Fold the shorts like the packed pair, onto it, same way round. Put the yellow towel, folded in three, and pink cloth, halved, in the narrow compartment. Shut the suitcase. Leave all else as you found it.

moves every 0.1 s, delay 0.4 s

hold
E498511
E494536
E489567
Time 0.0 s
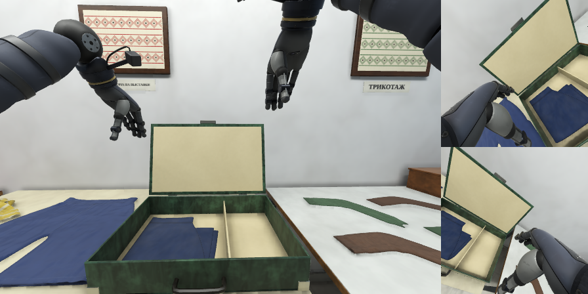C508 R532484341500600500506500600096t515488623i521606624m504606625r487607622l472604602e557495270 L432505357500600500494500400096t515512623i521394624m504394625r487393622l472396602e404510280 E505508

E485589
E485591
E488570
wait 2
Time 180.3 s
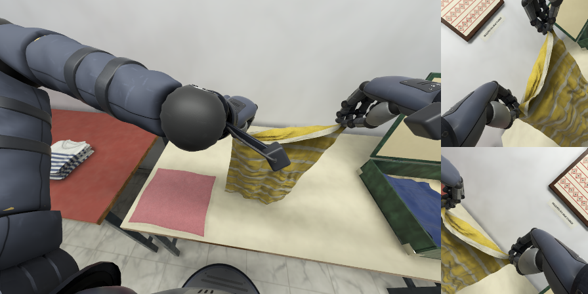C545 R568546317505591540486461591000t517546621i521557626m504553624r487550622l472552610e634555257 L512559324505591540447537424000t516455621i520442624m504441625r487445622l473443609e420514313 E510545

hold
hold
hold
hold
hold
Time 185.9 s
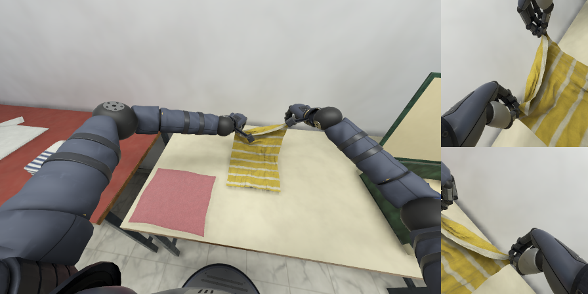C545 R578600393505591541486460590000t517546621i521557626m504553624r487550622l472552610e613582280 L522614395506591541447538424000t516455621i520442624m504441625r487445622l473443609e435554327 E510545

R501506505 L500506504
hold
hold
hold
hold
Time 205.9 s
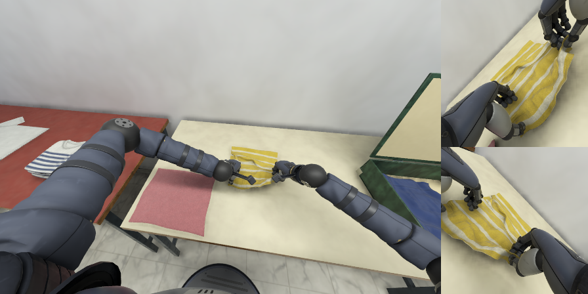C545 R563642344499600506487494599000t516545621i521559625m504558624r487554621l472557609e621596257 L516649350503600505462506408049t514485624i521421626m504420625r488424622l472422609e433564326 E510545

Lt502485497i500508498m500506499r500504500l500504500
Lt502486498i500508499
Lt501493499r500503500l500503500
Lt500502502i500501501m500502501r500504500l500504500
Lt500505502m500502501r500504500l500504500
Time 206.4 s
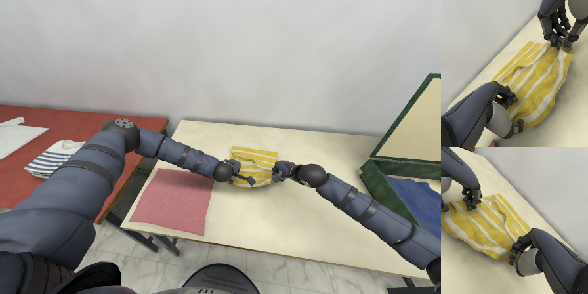C545 R563642344499600506487494599000t516545621i521559625m504558624r487554621l472557609e621596257 L516649351503600506461507408039t514480624i521427625m504424625r487428622l472426609e433565326 E510545

L499502500501500500500t500505502i500499501r500502500l500502500
L499503500t500507502i500498501r500498500l500498500
L499503500501500500500t499509502i500496500m500499500r500495500l500495500
L499503500502500499500t499507502i500498500m500501500r500497500l500497500e501501500
L499504500t499508502
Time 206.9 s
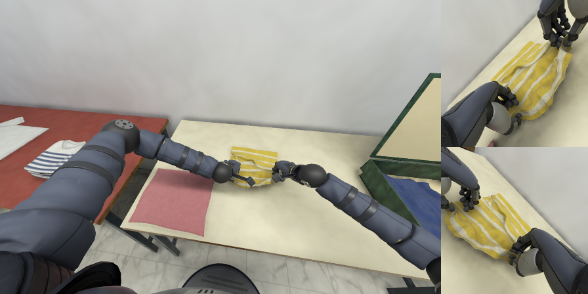C545 R563642344499600505487494599000t516545621i521559625m504558624r487554621l472557609e620596257 L516650350503600507461508408019t515467622i521435624m504430625r487433622l472431609e433565326 E510545

L499504499501500500500m500501500r500502500l500501500
L499505499501500500500t500504501r500505500l500505500
L499505499501500499500t500497500i500504500m500501500
L498505500501499499500t501491498i500506498m500503499
L498505500502499500500t502486496i500509498m500505499
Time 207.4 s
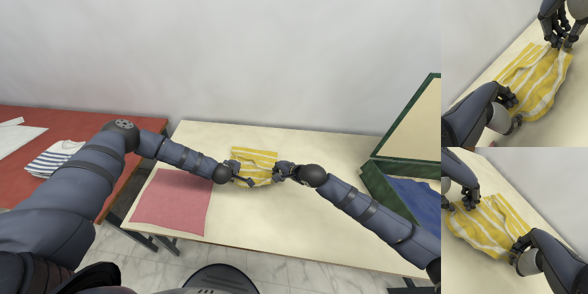C545 R563642344499600505487494599000t516545621i521559625m504558624r487554621l472557609e620596257 L516649351504599510461511408022t515469623i521431625m504432625r487431622l472429609e433565326 E510545

L499505501502500500500t501491498i500506499r500502500l500502500
Lt501492498i500505499m500504499
L500501500501500499500t500495499i500504499m500503500r500503500l500503500
L500502499502500499500t500494498i500504499m500503500r500503500l500503500
L500502500502500499500i499505499m500503500r500503500l500503500
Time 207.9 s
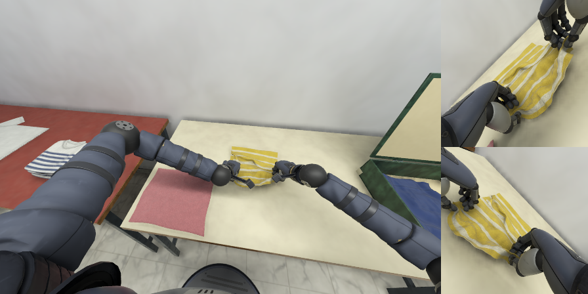C545 R563642344499600506487494599000t516545621i521559625m504558624r487554621l472557609e621596257 L516650351505599512462513408010t516461621i521438624m504435624r487436622l472434609e433566326 E510545

Lt501494498
L500501500501500500500i499506498m500503499r500502500l501502500
Lt501493498
Li500507498m501503499r500502500l500502500
hold
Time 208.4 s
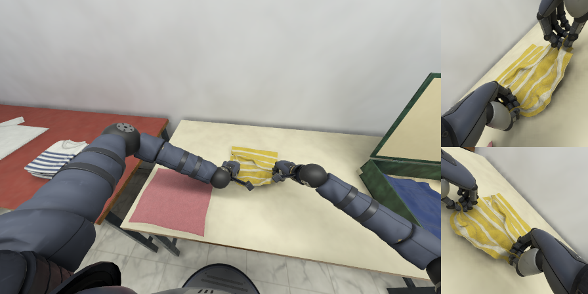C545 R563642344499600505487494599000t516545621i521559625m504558624r487554621l472557609e621596257 L516650351507599515462517409001t516456620i521441624m504439624r487440622l472438609e432568325 E510545

L499502500t501493497
Li500508498m500503500
hold
Lr500501500l500501500
Lt501492497i499508497m500503499
hold
Lm500503499
Lt501491497r500501500
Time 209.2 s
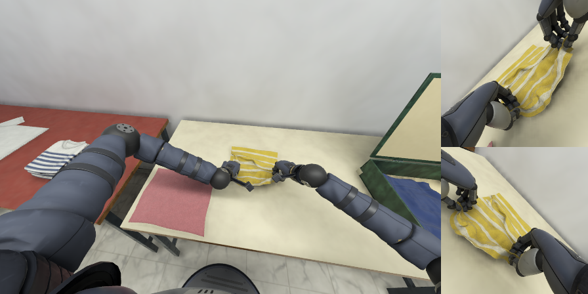C545 R563642344499600505487494599000t516545621i521559625m504558624r487554621l472557609e621596257 L516650351507598516462518409000t516455620i521441625m504441624r487443622l472441609e432568325 E510545

Li500509497l500501500
hold
Lm500504499
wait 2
R500499501 L499500501
L499497501499500501500
R500498502 L500493502
R501497502 L500489502499500500500t501491496i500510497r500501500
R501496502 L500487502498500500500
R501496503 L500487502l501501500
R500495503 L500487502499500501500t500490496i499510497e501486502
R500495503 L499488502m500504499
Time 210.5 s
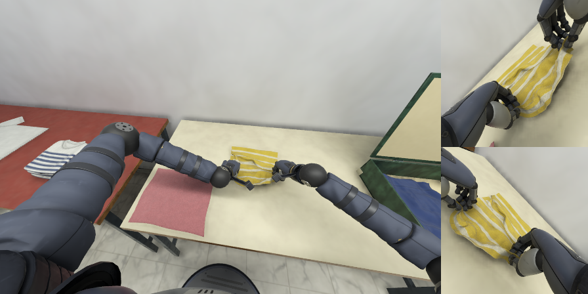C545 R563642344499600505487495599000t516545621i521559625m504558624r487554621l472557609e620596257 L516648351506599516462517409000t516455621i521440625m504442625r487445622l472443609e432567325 E510545

R501495504 L500488503499500500500
R501494505 L500489505498500500500i499511497r500501500l500501500
R501492506499500499500 L500489507498500501500i499511496
R501490507 L500489508t501489495m501504498
R501490509 L501488509499500501500
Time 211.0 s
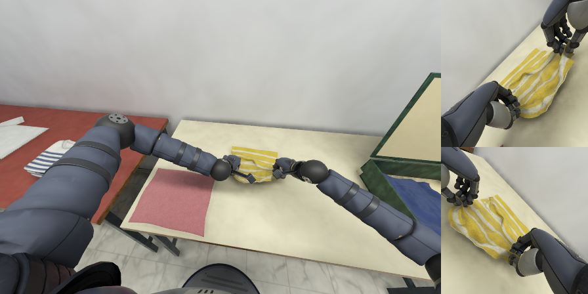C545 R563639346499600505487494599000t516545621i521559625m504558624r487554621l472557609e620595258 L515642352505599513462514409000t517455621i521441625m504443625r487446622l473444609e431561326 E510545

R502489510 L500489509498500501500
R502490510499500500500 L501490510r500501500
R502492510 L501492512498500500500
R502493512e499498504 L501493513498500501500e504490501
R502494514499500500500e495496511 L501493514498500501500e505490501
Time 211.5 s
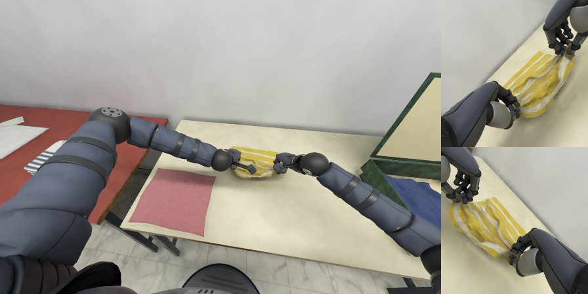C545 R564635350500600504487496599000t516545621i521559625m504558624r487554621l472557609e620594262 L515635356504599511462511408000t517455621i521441625m504444625r487446622l473445609e430556326 E510545

R503494516e494495514 L501494515e505493501
R503496517498500500500 L502495517498500501500
R503496518 L502496519498500501500
R502497518499500500500 L502497518498500501500
R502499516499500499500 L501499516498500501500
